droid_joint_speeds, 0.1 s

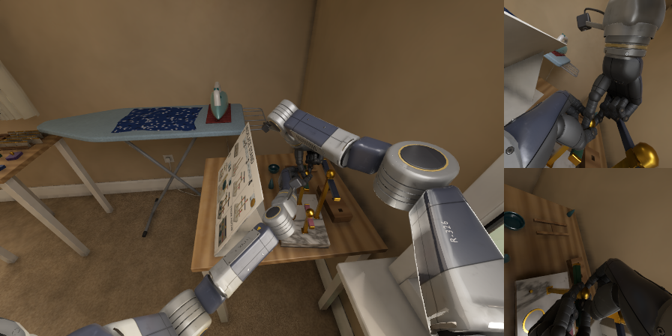R joints 2 97 -98 40 66 -100 73, 639 -145 931, -28 -16 -95, 70 -71 -9, 11, tips 13 27 124, 16 60 125, 6 45 62, -11 43 56, -22 42 51. L joints -23 32 -22 74 -45 -34 134, 635 -142 924, 58 -79 -18, -81 -58 -8, 7, tips 16 -32 123, 15 -63 125, 6 -45 62, -10 -43 56, -22 -42 51. Torso joints 491. Base. Head 4 39. Camera 121 6 1363, 77 6 -64, 7 -100 0

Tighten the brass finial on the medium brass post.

[0.15, 0.16, -0.31, 0.39, 0.23, 0.26, -0.17, 1.00, -0.020, -0.092, 0.063, -0.026, 0.073, 0.051, 0.000, 0.000, 0.000, 0.000, 0.000, 0.000, 0.000, 0.000, 0.000, -0.13, 0.03, 0.05, -0.05, -0.25, -0.19, 0.25, 1.00, -0.023, 0.073, 0.059, -0.018, -0.078, 0.064, 0.000, 0.000, 0.000, 0.000, 0.000, 0.000, 0.000, 0.000, 0.000, -0.001, 0.000, 0.000, 0.00, 0.00, 0.00]
